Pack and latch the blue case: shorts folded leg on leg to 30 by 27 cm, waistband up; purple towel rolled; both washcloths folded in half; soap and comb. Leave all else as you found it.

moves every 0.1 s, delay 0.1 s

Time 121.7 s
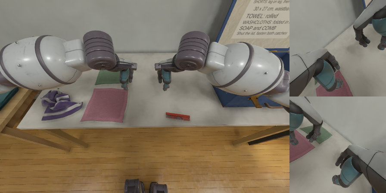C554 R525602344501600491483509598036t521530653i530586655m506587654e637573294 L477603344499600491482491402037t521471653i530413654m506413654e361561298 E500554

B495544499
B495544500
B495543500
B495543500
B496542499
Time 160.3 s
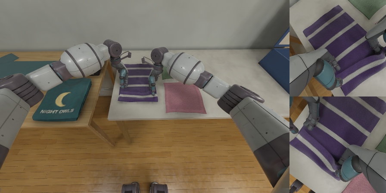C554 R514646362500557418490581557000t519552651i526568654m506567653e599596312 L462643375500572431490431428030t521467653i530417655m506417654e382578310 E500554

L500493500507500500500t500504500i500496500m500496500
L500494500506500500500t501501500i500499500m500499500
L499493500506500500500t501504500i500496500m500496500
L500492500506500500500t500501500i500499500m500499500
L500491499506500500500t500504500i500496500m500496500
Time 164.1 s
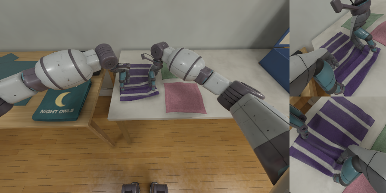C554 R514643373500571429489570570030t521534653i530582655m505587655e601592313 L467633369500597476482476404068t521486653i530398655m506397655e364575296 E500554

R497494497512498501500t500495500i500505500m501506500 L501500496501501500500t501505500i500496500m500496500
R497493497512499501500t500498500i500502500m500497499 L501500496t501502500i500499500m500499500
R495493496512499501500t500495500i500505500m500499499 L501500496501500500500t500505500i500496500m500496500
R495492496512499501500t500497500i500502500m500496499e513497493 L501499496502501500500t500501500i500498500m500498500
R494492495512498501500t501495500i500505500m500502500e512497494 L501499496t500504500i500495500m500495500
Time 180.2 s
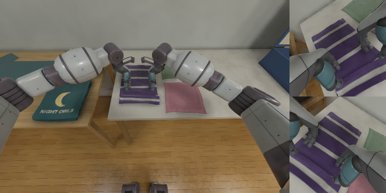C555 R513641372495587451493549587033t521531653i530585655m506585654e610593307 L469642371505587451493451413035t521470653i530414655m506414655e374578304 E500554

R500497495517500500500t500496500i500504500m500504500 L500497495517500500500t500504500i500496500m500496500
R500497495517500500500t501499500i500501500m500501500 L500497495517500500500t500501500i500499500m500499500
R500496494517500500500t501496500i500504500m500504500 L499497495517500500500t500504500i500496500m500496500
R500497493517500500500t500499500i500501500m500501500 L500497494517500499500t500501500i500499500m500499500
R500498492517500501500t500496500i500504500m500504500 L500497493517500499500t500504500i500496500m500496500
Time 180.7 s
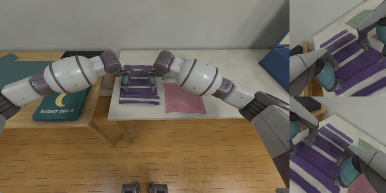C554 R513639371495598479493521598039t521528653i530588655m506588655e618594300 L469641370505598479493479402042t521473653i530411655m506411655e366579296 E500554

R500497492517500501500t500499500i500501500m500501500 L500498491516500500500t501501500i500499500m500499500e488504484
R501498490516500500500t500496500i500504500m500504500 L500498490517500500500t501504500i500496500m500496500e489504484
R500498490516500500500t500499500i500501500m500501500 L500498490517500500500t500501500i500499500m500499500
R500500489515500500500t500496500i500504500m500503500e510507485 L500499489516500500500t500505500i500497500m500496500
R500499489514500500500t500499500i500500499m501500500e509506486 L500499490514500500500t500502500i500499500m500499500
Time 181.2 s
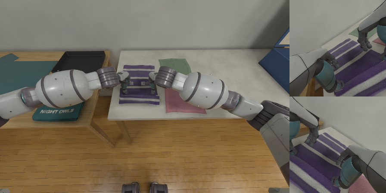C554 R513638368495600508493492599048t521524653i530592655m506593655e624598292 L469639367505600508493509401050t521477653i530406655m505406655e359582287 E500554

R500500491511500500500t500495500i500503500m500504500 L500500492511500500500t500505500i500496500m500496500
R500500493508500500500t500494500i500505500m500506500 L500500494508500500500t500505500i500495500m500496500
Rt500494500i500506500 L500501497t500504500
hold
R500500501500500500500
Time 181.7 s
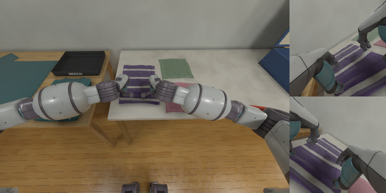C554 R513637364495597525493474596061t521518653i530598655m506599655e627601287 L469638364505597526493526404061t521483653i530401655m505401655e357586282 E500554

R500500500
hold
R499500498t500499500i500501500m500501500 L501499498t500502500i500499500m500499500
R498500496499499500500 L502500496499501501500
R497501494497498499500t500497500i500502500m500502500 L503501494497502501500t500503500i500498500m500498500
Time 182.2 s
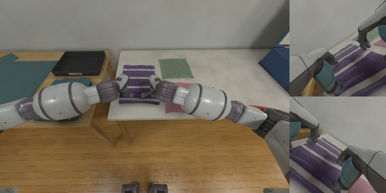C554 R513637364495597525493474596062t521517653i530600654m506600655e627601286 L469638364505597525493526404062t521483653i530400655m505401655e357586281 E500554

R496501492496497499500i500502500m500502500 L505501492496503501500t500503500i500497500m500497500
R495502490495496499500t500497500i500502500m500503500 L506502490495504501500
R494504488494495498500t500496500i500504500m500504500 L506504489494505501500t500504500i500496500m500496500
R494505489494495498500t500498500i500503500m500502500 L505505490493505502500t500502500i500498500m500498500
R495507490494495498500t501496500i500505500m500504500 L505507491493505502500t500505500i500495500m500495500
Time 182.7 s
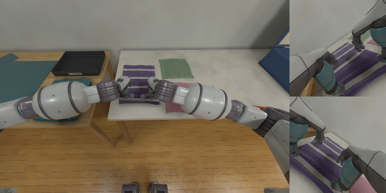C554 R511638359495598518487481597069t521513653i530603654m506603655e627600287 L472639360505598518487519403070t521487653i530397655m505397655e357585283 E500554

R496509492494496499500t501498500i500502500m500502500 L504509493494504501500t500502500i500498500m500498500
R496511493494498499500t500496500i500503500m500503500e498498503 L503511494495502501500t500504500i500496500m500496500e502498503
R496514494495499500500m500502500e498500502 L503514495495501500500e502500503
R497517496496499500500t500498500 L502517496496501500500
R498519496 L501519496497500500500
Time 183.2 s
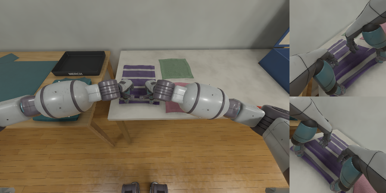C554 R509644355497600508481492598079t521508653i530608654m506607655e626601289 L474646355504600507481508402080t521492653i530391655m505392655e359585285 E500554

R499514498498500500500 L501514498498500500500
R500509499 L501509499
R500504500 L500505500
hold
hold
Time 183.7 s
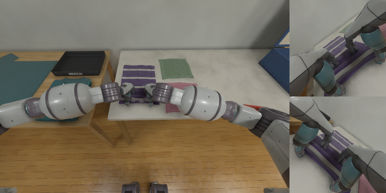C554 R508649354497600505481495598079t521508653i530608654m506608655e625602288 L474651354503600505481505402081t521492653i530391655m505392655e359586284 E500554

hold
Rt500502500i500498500m500499500 Lt501499500i499502500m501501500
R500500499t500506500i500496500m500498500 L500500499t501496500i499501500
Rt500510500i500493500m500497500 L500500498t500498500i500500499
R500500498t501513499i500492500m500495499 L500500498t500498500i500502500m500502500
R500500498t501511499i500492500m500494499 L500500498t500497500
R500501497t500508500i500493500m500494500 L500500498t500499500i500502500
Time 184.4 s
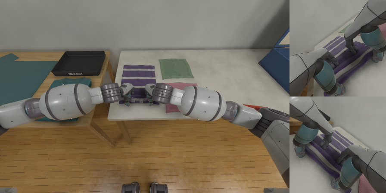C554 R508649353497600505481494598062t522519653i530600654m506604654e625602288 L474651354504600505481505402077t521490653i530393655m506393655e359587284 E500554

Rt500504500i500495500m500494500 L500500497t500496500i500504500m500504500
R500500498m500495500 Li500504500m500505500
R500500498t500499500m500497500 L500500498t500496500i500502500m500501500
R500500497t499496500i500501500m500499500 L500500498t500499500i500501500m500501500
Rt499495500i500502500 L500500497t500497500i500504500m500504500
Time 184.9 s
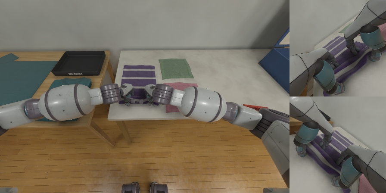C554 R508649352497600505481494598051t522524653i530594654m506597654e625602287 L474651353504600505481505402068t522486653i530397655m506397655e359587283 E500554

R500500498t499495500i500503500m500501500 Lt500498500i500502500m500502500
R500500498t500499500i500501500m500499500 L500500498t500494500i500504500m500502500
R500500497 L500500498t500499500i500502500m500502500
Rt500503500i500497500m500497500 L500500497t500496500i500505500m500505500
R500500498t500503500i500498500m500500501 L500500497i500505500m500506500
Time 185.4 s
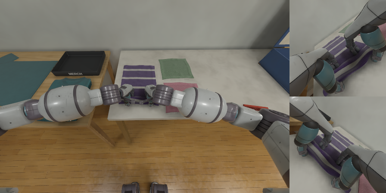C554 R508649351497600505481494598056t521520653i530597654m506596654e625603287 L474651351504600505481505402061t522482653i530401655m506400655e359587283 E500554

R500500498t500508500i500495500m500499500 Lt500496500i500505500m500506500
R500500497t501512499i500493499m500497499 L500500498t500496500i500504500
R500500497t501511499i500493499m500496499 L500500497i500504500m500505500
Rt501509498i500493499m500495499 L500500497t499496500
R500500498t500506499i500495500m500495500 L500500497i500503499m500503499
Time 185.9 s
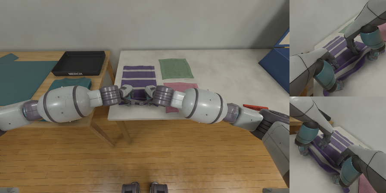C554 R508649350497600505481494598038t522532652i530588654m506593654e626603286 L474651350504600505481505402048t522477653i530408655m506408655e358587282 E500554

R500500498t500505499i500495500m500495500 Lt500492499i500506499m500504499
R500500498t500504500i500496500m500496500 L500500498t501489498i500509499m500505499
Rt500501500m500497500 Lt501490498m500505499
Rt499499501i500499500 Lt500492499i500506499m500505499
Rt499497501i500501500 Lt500497500i500502500
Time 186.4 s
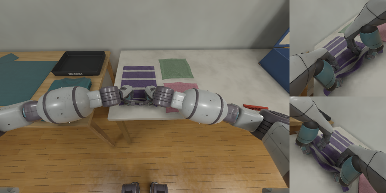C554 R508649349497600505481494598026t523538651i530582654m506587654e626603286 L474651349504600505481505402029t522466652i530418654m506414654e358587282 E500554

Rt499497501 Lt499501500m500502500
Ri500501501 Lt499503501
Rt500498501i500501501m500499501 Li500499501
Rt500498501 Lt500502501m500500501
Lm500501501
Rm500499500 Li500501500
Rt500501500i500499500
R500501498t500499500i500501500 L500500499t500501500i500499500m499500500
R500501496i500501500m500499500 L499500497
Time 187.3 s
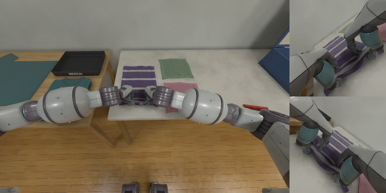C554 R508649349497600505481494598030t522534653i530583654m506586655e626603286 L474651349504600505481505402029t522468653i529419654m506417654e358587282 E500554

R500501495t500495500i500504500m500502500 L499500495t500504500i500495500m500496500
R501500495t500498500i500501500m500499500 L499500495t500501500i500498500m500498500
R501500495t500496500i500504500m500503500 L500501495t500503500i500496500m500496500e499497500
R501500495t500499500i500501500m500501500 L500501495t500501500i500499500m500499500
R501500495t500496500i500504500m500504500 L500500495t500504500i500495500m500496500
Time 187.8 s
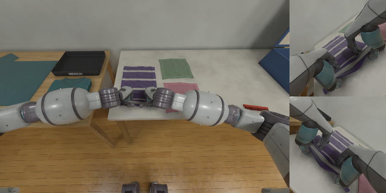C554 R508649347497600505481494598038t521530653i530587655m506588655e626604285 L474651347504600505481506402036t521471653i530414655m506414654e357587281 E500554

R501501495t500499500i500500501m500501500 L499500494t500501500i500499500m500499500
R500500495t500496500i500503500m500504499 L499500495t500504500i500496500m500496500
R500500495t500499500i500499500m500501499e502498500 L499500495t500501500i500499500m500499500
R501500495t500496500i500504499m500504499e503498500 L499500495t500504500i500496500m500496500
R501500495t500499500i500501500m500501500 L499500495t500501500i500499500m500499500
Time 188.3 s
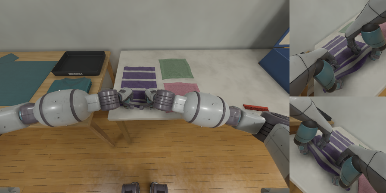C554 R509649344497600505481494598044t521526653i530590655m506592654e627604284 L473651345504600505481505402044t521474653i530410655m506410655e357587280 E500554

R501501494t500496500i500504500m500503500 L500501495t500504501i500496500m500496500
R500500495t500498500i500501500m500500501 L500500495t500501501i500499500m500499500
R500500495t500495500i500504500m500503501 L499500495t500504500i500497500m500496500
R500500495t500493500i500507500m500506500 L499500495t500507500i500494500m500494500
R501501496t500490500i500510500m500511500 Lt500510500i500491500m500491500
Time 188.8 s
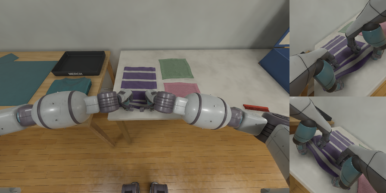C554 R509649342497600505481494598053t521522653i530595655m506596655e628603283 L473651342504600505481505402052t521478653i530406655m506405655e356587279 E500554

Rt500489500i500511500m501514499 L500500498t501511500i500489500m500490500
R500500500i500507500m501512499 Lt501508500m500492500
Rt500494500m500508499
Rm500499500 Lt500502500
Rt501499500m499495501
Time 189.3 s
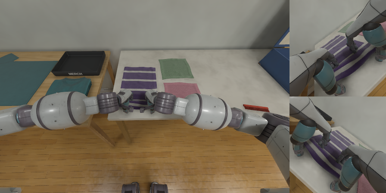C554 R509649341497600505481494598080t521509653i530606655m506612654e628604283 L473651341504600505481505402076t522490653i530394655m505394655e356587278 E500554

Rm500495501
R500499498t500501500 L500498499
R500498497 L500497498
R500498496m500499500 L500498496
R500499495 L500499494
